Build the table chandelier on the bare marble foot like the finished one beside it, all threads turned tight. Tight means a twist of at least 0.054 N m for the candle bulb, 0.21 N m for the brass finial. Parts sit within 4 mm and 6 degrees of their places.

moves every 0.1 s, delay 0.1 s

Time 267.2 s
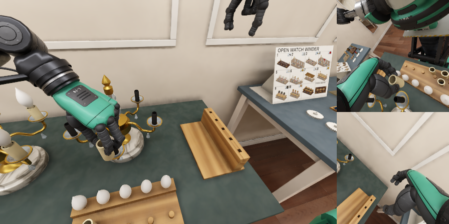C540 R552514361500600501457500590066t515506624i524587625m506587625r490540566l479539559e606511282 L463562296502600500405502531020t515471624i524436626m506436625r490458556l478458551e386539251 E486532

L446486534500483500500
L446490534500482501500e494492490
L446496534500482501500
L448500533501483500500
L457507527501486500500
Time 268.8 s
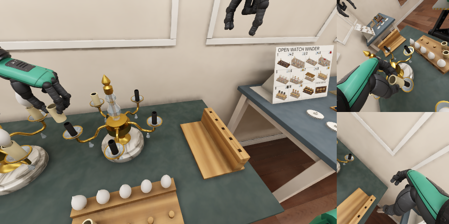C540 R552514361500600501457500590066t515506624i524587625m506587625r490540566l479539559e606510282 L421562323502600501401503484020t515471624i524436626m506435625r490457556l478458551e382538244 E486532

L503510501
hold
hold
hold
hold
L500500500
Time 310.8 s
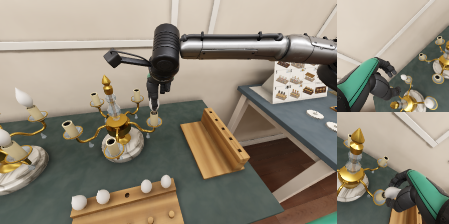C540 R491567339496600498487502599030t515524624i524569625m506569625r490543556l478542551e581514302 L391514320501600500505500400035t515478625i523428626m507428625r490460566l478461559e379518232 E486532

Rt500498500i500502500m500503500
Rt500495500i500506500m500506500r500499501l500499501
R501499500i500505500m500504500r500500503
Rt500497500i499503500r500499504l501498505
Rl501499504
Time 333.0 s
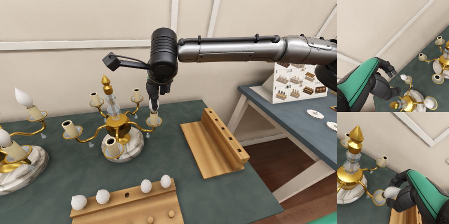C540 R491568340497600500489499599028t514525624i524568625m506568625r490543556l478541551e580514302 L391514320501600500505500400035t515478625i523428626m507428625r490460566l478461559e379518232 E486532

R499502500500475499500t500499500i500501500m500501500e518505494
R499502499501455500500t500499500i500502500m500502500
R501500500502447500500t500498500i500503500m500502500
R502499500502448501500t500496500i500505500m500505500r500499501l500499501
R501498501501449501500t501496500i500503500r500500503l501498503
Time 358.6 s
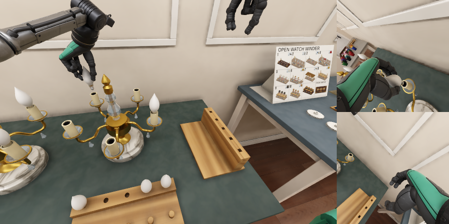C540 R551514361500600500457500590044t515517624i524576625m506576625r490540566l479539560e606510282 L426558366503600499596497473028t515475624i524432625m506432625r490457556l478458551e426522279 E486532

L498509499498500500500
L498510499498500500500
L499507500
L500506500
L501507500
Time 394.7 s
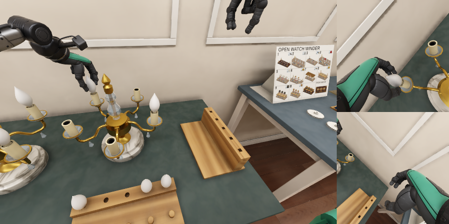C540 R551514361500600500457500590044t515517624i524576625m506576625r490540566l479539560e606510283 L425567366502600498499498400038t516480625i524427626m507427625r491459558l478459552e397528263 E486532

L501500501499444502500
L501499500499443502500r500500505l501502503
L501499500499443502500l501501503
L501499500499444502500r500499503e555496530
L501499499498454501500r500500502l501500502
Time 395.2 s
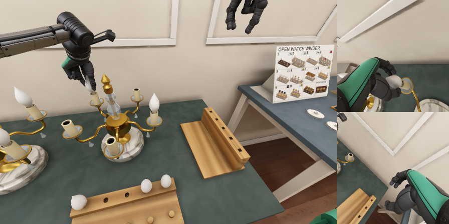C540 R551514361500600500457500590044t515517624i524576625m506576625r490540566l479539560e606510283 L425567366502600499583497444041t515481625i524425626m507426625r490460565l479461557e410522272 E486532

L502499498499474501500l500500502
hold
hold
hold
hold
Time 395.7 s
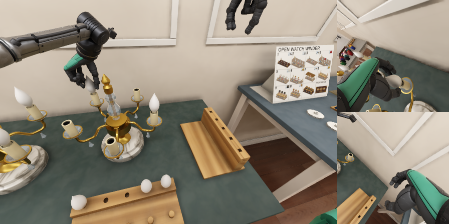C540 R551514361500600500457500590044t515517624i524576625m506576625r490540566l479539560e606510283 L425567366502600498596498473041t515481625i524425626m507426625r490460566l478461559e424522278 E486532

L501499500500501499500t500497500i500503500m500503500
L501499500500502499500t500494500i500506500m500505500
L500500500500503500500i500506500m500505500
L500500499500506500500t500499500i500501500m500501500
L500500500500523499500t500495499i499503499m500503499r500500499l501500499
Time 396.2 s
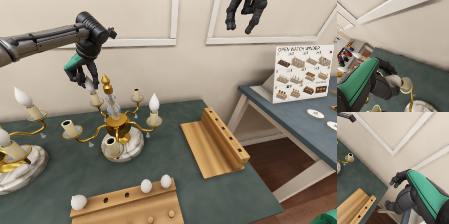C540 R551514361500600500457500590044t515517624i524576625m506576625r490540566l479539560e606510282 L425567366502600498596497471031t515476625i524430626m507430625r490460566l478461559e423522278 E486532

L500500500501543499500t501489497i499505498m500505498r500500497l501499498
L499500500501554499500t501486496i499507498m500507497l501500497e450500472
L499500499501555498500m500506498r500500497l501500497
L499499500501555498500t500487497r500500497
L499500500501555498500r500500497l500500498
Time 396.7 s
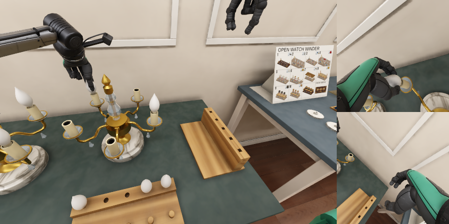C540 R551514361500600500457500590044t515517624i524576625m506576625r490540566l479539560e606510283 L426568366502600497546497411028t516474624i523432625m507431625r490460563l479461556e404523268 E486532

L499500500502554498500r500500497l500500498e483514487
L499499500502552498500r500500497l500500498
L499499500501551498500
L499499501501551498500r500499498l500499498
L500499501501538497500
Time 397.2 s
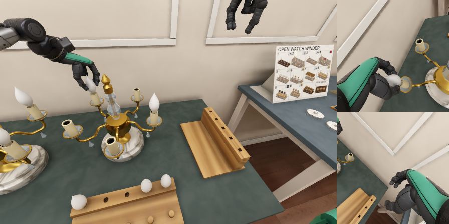C540 R551514361500600500457500590044t515517624i524576625m506576625r490540566l479539560e606510283 L425567366501600497456498410028t516474624i524432625m507431625r490460559l479461553e398530264 E486532

L501499501501519498500
L500499500r499499499l500499499
hold
hold
Lt498488497r500499499l500499500
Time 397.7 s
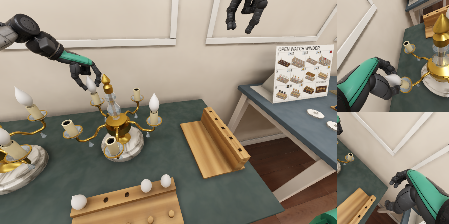C540 R551514361500600500457500590044t515517624i524576625m506576625r490540566l479539560e606510283 L425567366502600498435500424028t517474624i524432625m507432625r490459557l478459551e404533269 E486532

L500499500500499500500t499494499i500503500m500503500
L499499500500495500500t500501500i500499500m500499500r500501500l500501500
L499499500499478501500r500501501l500501500
L499500499499460501500t500501500i500498500m500498500e479489483
L500500499499451501500t500502500i500498500m500498500
L501500499499450501500t500503500i500497500m500496500
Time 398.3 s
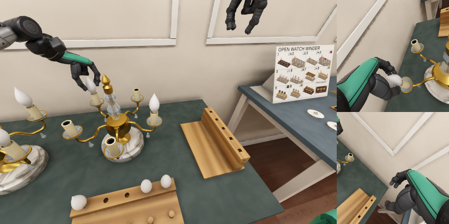C540 R551514361500600500457500590044t515517624i524576625m506576625r490540566l479539560e606510282 L425567366502600498460499409032t516476624i524430625m507430625r490459557l478459551e399531265 E486532

L502499500499448501500i500497500
L501500500499445501500t500503500i500498500r500500503l501501502e516482511
L501500500499444501500t499502500m500499500l501501505
L501499500499443502500
L501499500499443502500r500499504
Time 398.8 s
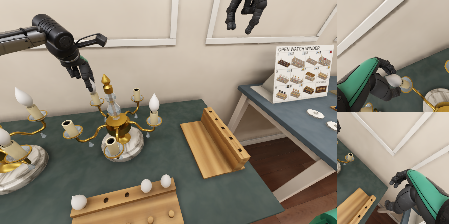C540 R551514361500600500457500590044t515517624i524576625m506576625r490540566l479539560e606510282 L425568366503600498540497409039t516480624i524426625m507426625r490459559l478460553e402523267 E486532

L501499500498444502500r500500504l500500502e557498530
L501500499498457501500i500499500r500499503
L502499498499478501500r500500502l500500502
L501501498499494500500r500500502
L500500498
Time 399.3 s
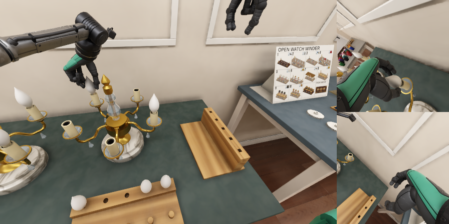C540 R551514361500600500457500590044t515517624i524576625m506576625r490540566l479539560e606510282 L425567366502600499596497472040t515481624i524426625m507426625r490459564l478460557e423522278 E486532

Lr500501501l501501501
Lt500495500i500506500m500504500
L501500500500502500500i500510500
L501501500500503500500i500505500m500504500
L500500499500504500500t500496500i499500500m500504500
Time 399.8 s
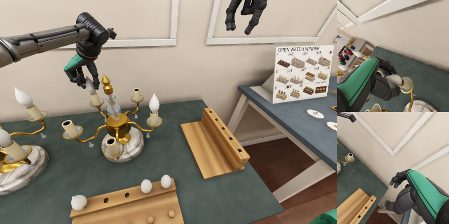C540 R551514361500600500457500590044t515517624i524576625m506576625r490540566l479539560e606511283 L425568366502600498596497473035t515478624i524429625m507428625r490460566l479461559e423522278 E486532

L500500499500515500500t499501500i500499500m500504500
L499500500500532499500t499500500i500502500m499500500
L499501500500545499500t500492498i500506499m499502499r500500499l500499499e455499476
L499500500501549498500t501484496i499509498m500505498r500500497l500500497
L500500499501550498500t501481495i499510497m500508497l501500497
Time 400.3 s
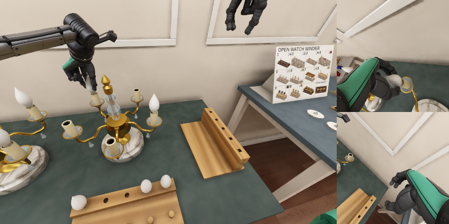C540 R551514361500600500457500590044t515517624i524576625m506576625r490540566l479539560e606511282 L425568366502600497578497437030t515476624i524431626m506432625r490460566l479461559e411522272 E486532

L500500500501550498500t500481495r500500497l501499497e470510479
L500500500501551498500t499481495i498511497m500508498r500500497
L500500500501551498500i498512497m500507498r500500497l500500498
L500501500502545498500t494483495i499514497r500500497l500500498
L501502499501535498500e499510500
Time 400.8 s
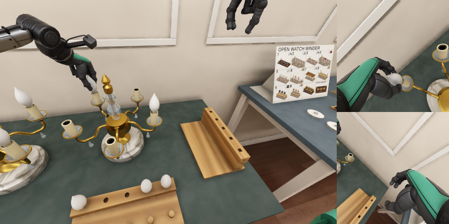C540 R551514361500600500457500590044t515517624i524576625m506576625r490540566l479539560e606510283 L425567366501600497501497400026t521473624i523429626m506435624r490460561l479460555e398527263 E486532

L501500500500497500500i499517496m500502499r500499497l500499498
hold
Lt503488497i498517496m500503499l500499498
Lt506487497r499499499
L501500499
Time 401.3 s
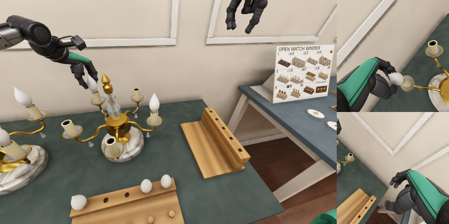C540 R551514361500600500457500590044t515517624i524576625m506576625r490540566l479539560e606510282 L424567366501600499488499401019t510469623i524430626m506439622r490459557l479459552e397527263 E486532

hold
Lt507488497i499513497m500500501r500498499l500499500
L502500499499501500500t507489497i499512497
L504502498499506499500t507491498m500499501
L506503498500513499500t507493498i498511497
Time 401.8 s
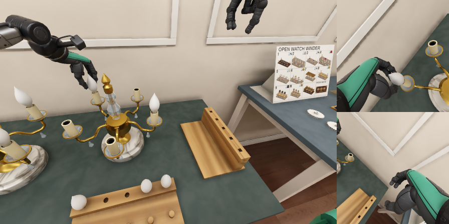C540 R552514361500600500457500590044t515517624i524576625m506576625r490540566l479539560e606510282 L424566366501600499488499401019t512470623i525431626m506440623r490457556l478458551e397527263 E486532

L506504498500518499500t507494499m500499500
L505504498499519499500m500498500
L505504497499513499500t505491498i499515496m501500500
L506504497t504487497i499518496m500502499
Lt503485496m500504499
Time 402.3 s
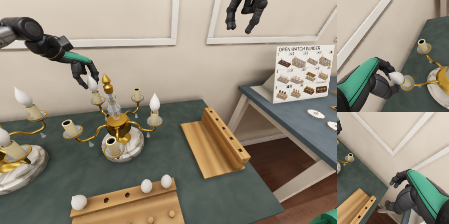C540 R551514361500600500457500590044t515517624i524576625m506576625r490540566l479539560e606510282 L425566366502600499465500406021t516470624i523429626m506439623r490457556l478458551e398530264 E486532

Li499517496m500503499
L501499499500500500500t503487496i499515496m500501499
hold
Lt502488497
hold
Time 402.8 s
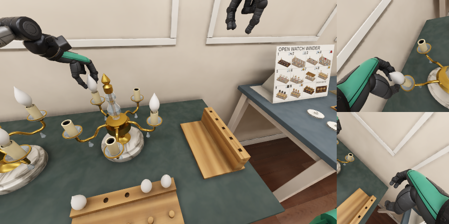C540 R552514361500600500457500590044t515517624i524576625m506576625r490540566l479539560e606510282 L424566366502600500464501407019t517470624i523430626m506442622r490457556l478458551e398530263 E486532

hold
L500499499500500500500
hold
Lt501486496i499518495m500501500
hold
L500499499500500500500
Lt500486496i499515496
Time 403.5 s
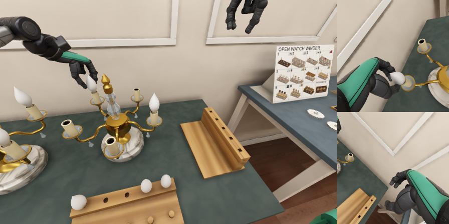C540 R551514361500600500457500590044t515517624i524576625m506576625r490540566l479539560e606510282 L424566366501600500464501407019t516470624i523431626m506442622r490457556l478458551e397530263 E486532

hold
Li499516496
Li499515496m500501500
L504502499499500500500t501494499i499507499
L508505498498500499500t500501500i499499500m500499500
L509505497498499499500i500499500m500498500
L507505497498498499500t502502500i500499499m500497500
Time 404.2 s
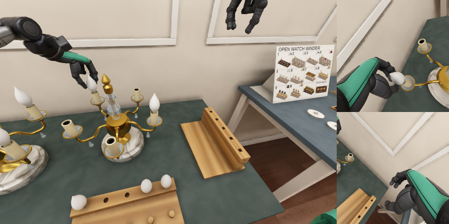C540 R551514361500600500457500590044t515517624i524576625m506576625r490540566l479539560e606510282 L424566366502600500465500406019t514470624i523430626m506443622r490457556l478458551e398530264 E486532

L505503498499498500500t502502500i500499499m500497501
L504502498499498500500t502504500i500498499m500495501
L504495498t501511500i500493499m501484503r500502503l501502503
L504486498499499500500t500512500i500490499m501477504r500501503l500501503
L503470498500500500500i500492500m502477504r500502506l500502505
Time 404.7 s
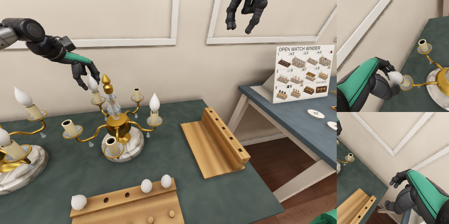C540 R552514361500600500457500590044t515517624i524576625m506576625r490540566l479539560e606510282 L425567366502600498468499405032t515477624i524424625m505436622r490457557l478459552e398530264 E486532

L500456497500501500500i500500501m501492501r500501504l500501503
L502459482500511500500m500502500
L506473460500523500500t500500501i500504500m499505500r500500502l501500502e481493480
L507494444500532500500r500500502
L509509437500535499500r500500502
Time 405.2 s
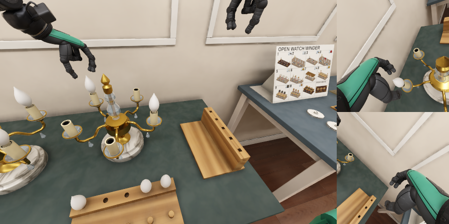C540 R551514361500600500457500590044t515517624i524576625m506576625r490540566l479539560e606510282 L427550358502600498455499411051t515485624i524420626m506420625r490459563l478460557e395524261 E486532

L510522437500536499500r500500502l500500502
L510526439500536499500
L510530440499535499500e482518471
L509533440499534499500e485514473
L509535441499533499500e487513473
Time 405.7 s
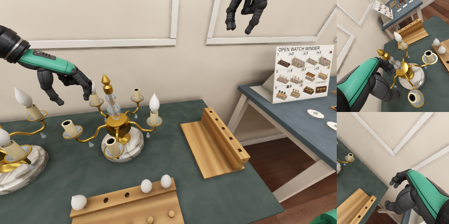C540 R551514361500600500457500590044t515517624i524576625m506576625r490540566l479539560e606510282 L432560327500600499411500454049t515485625i524421625m506421625r490459566l478461559e383533245 E486532

L509537442499533499500e490514476
L509539444499532499500e492513477
L509541446499531499500e493511478
L509543448499529499500
L508545450500528499500
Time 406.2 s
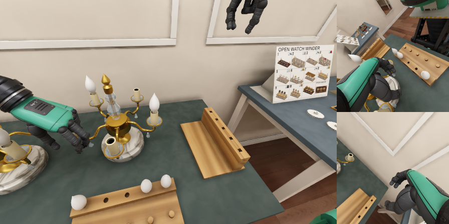C540 R551514361500600500457500590044t515517624i524576625m506576625r490540566l479539560e606510283 L437578299500600499400500508049t515485625i524421625m506421625r490459566l478461559e377539232 E486532

L507542459500523499500
L505536470499517499500
L503528482499510500500
L502520491500505500500
L501511497500502500500
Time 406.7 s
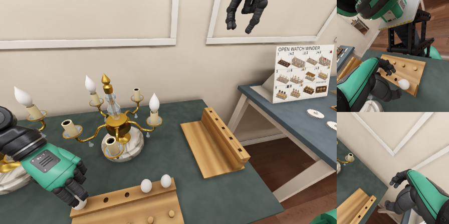C540 R552514361500600500457500590044t515517624i524576625m506576625r490540566l479539560e606510283 L440598280501600499410501543049t515485625i524421625m506421625r490459566l478461559e376545226 E486532

hold
hold
L500500500
Lt500499500i500501500m500501500
L499505501t500498500
L497512503501500500500t500492499i500504500m500504500r500500499l501500499
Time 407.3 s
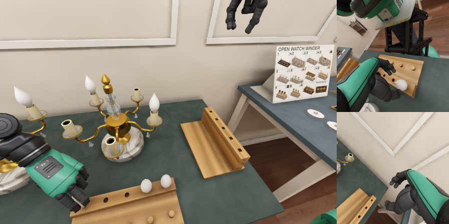C540 R551514361500600500457500590044t515517624i524576625m506576625r490540566l479539560e606510283 L440601280501600499410501545049t515485625i524421625m506421625r490459566l478461559e376546226 E486532

L497519503t500497500i500503500r500501501l501500500
L498523501t500495499i500503499r500501500
L500521500t500502500i500501500r500500501
L500516500
L500508500
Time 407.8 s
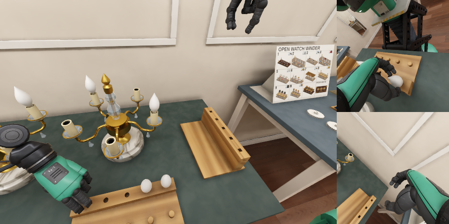C540 R551514361500600500457500590044t515517624i524576625m506576625r490540566l479539560e606510282 L439610280500600499411501545039t515479624i524425625m506425625r490460566l479461559e377548226 E486532

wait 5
L500499500
hold
hold
Lt500499500i500501500m500501500
Lt500495500i500505500m500505500
L500500500
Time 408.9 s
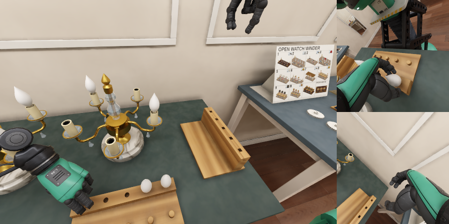C540 R551514361500600500457500590044t515517624i524576625m506576625r490540566l479539560e606510282 L439612281500600500411501545041t515481624i524425625m506425625r490460566l479461559e377549226 E486532

Lt500496500i500505500m500505500
Lt500496500i500505500m500505500
Lt500496500m500505500
Lt500498500i500501500m500501500
Lt501493498i499503499m500502498r500500498l500500499
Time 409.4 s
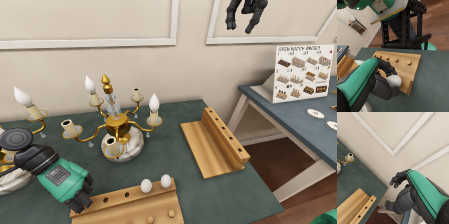C540 R551514361500600500457500590044t515517624i524576625m506576625r490540566l479539560e606510283 L439612281500600500411501545030t515476625i524432626m506432626r490460566l479461559e377549226 E486532

Lt501487497i499505499m500505498r500500497l500500497
Lt501486496i499507498m500506497r500500497
Lt501486497i499508498m500508498r500500497l501500497
Lr500500497
Li499508498r500500497l500500498
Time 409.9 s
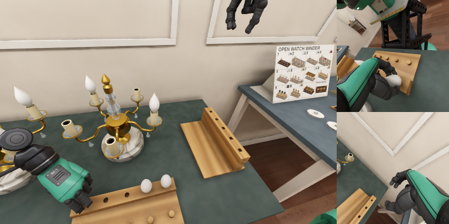C540 R551514361500600500457500590044t515517624i524576625m506576625r490540566l479539560e606510282 L439612281500600500411501545028t515474624i524432625m506432625r490460563l479460557e377549226 E486532

Lm500507498r500500497l500500498
hold
Lr500499497l500499498
hold
L500494500
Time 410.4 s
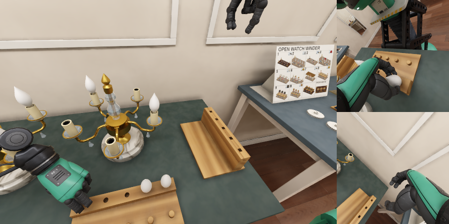C540 R551514361500600500457500590044t515517624i524576625m506576625r490540566l479539560e606510283 L439612281500600500411501545027t515475624i524432625m506432625r490459558l479460553e377549226 E486532

L500485500r499499499l500499499
L500470500500499500500e497487497
L499456501500498500500
L497449506500489501500r500499499
L495449512500477500500
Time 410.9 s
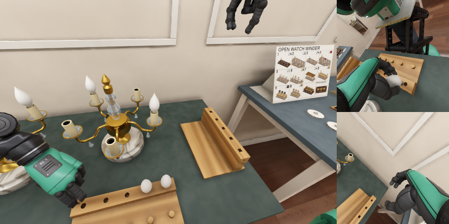C540 R551514361500600500457500590044t515517624i524576625m506576625r490540566l479539560e606510283 L439598281500600500409500542027t515475624i524432625m506432625r490458557l478458552e376545225 E486532

L493455516499468500500
L492463518499465500500
L492470519499465500500
L492474519500465500500
L492477519500464500500
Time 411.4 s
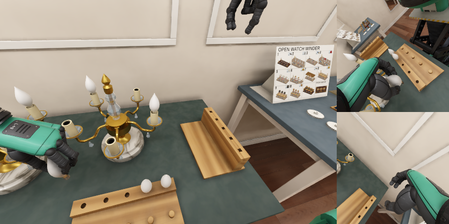C540 R551514361500600500457500590044t515517624i524576625m506576625r490540566l479539560e606510283 L435578290500600499401500487027t515475624i524432625m506432625r490458556l478458551e374539218 E486532

L492479519500464500500
L492480519500464500500
L493481518500465500500
L492483518500465500500
L492484519500464499500
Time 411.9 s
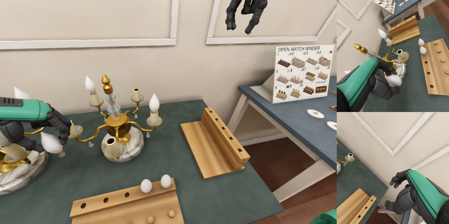C540 R551514361500600500457500590044t515517624i524576625m506576625r490540566l479539560e606510283 L431568300501600499428500431027t515475624i524432625m506432625r490458556l478458551e374536213 E486532

L493485519500464499500e500493506
L493485519500464500500
L492486518500464500500
L493488518500465500500
L492489519500465500500
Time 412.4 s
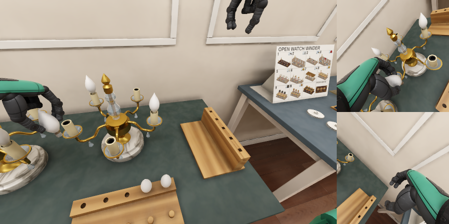C540 R552514361500600500457500590044t515517624i524576625m506576625r490540566l479539560e606510282 L427560309503600500483501401027t515475624i524432625m506432625r490458556l478458551e374533217 E486532

L492490519500464500500
L492492519500464499500
L493493518500465500500
L494496516500469500500e510493530
L496500512500475500500e510493525
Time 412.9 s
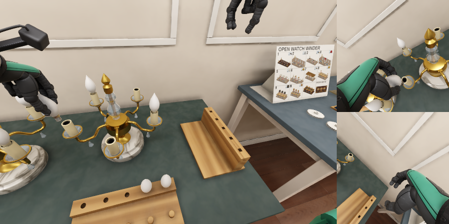C540 R551514361500600500457500590044t515517624i524576625m506576625r490540566l479539560e606510282 L423556319503600502544500410027t515475624i524432625m506432625r490458556l478458551e377531232 E486532

L497504508500483500500
L498507505500489500500
L498505503500494500500
hold
hold
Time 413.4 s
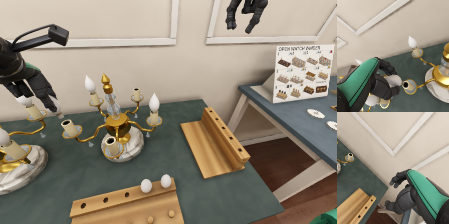C540 R552514361500600500457500590044t515517624i524576625m506576625r490540566l479539560e606510282 L421558323503600503564500423027t515475624i524432625m506432625r490458556l478458551e380530240 E486532

hold
L502505500498500500500t500486496r500499499l500500499
L503510501497500499500
L502511501497500499500
L501508501
L501506500
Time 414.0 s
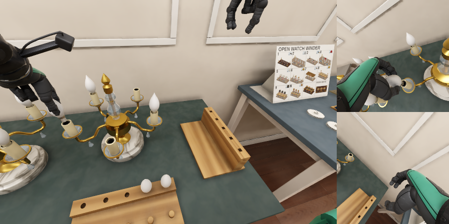C540 R551514361500600500457500590044t515517624i524576625m506576625r490540566l479539560e606510282 L422561323504600499564497423027t515475624i524432625m506432625r490457555l478458551e381530241 E486532

L500506500
L500507500
L500507500
L500505500
hold
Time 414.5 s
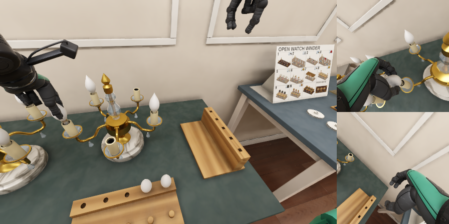C540 R551514361500600500457500590044t515517624i524576625m506576625r490540566l479539560e606510282 L422565323504600499564497423027t515475624i524433625m506432625r490457555l478458550e381532241 E486532

hold
L500500499500520500500
L500500500501540501500
L500500499501550501500e487503466
L500500499501550500500
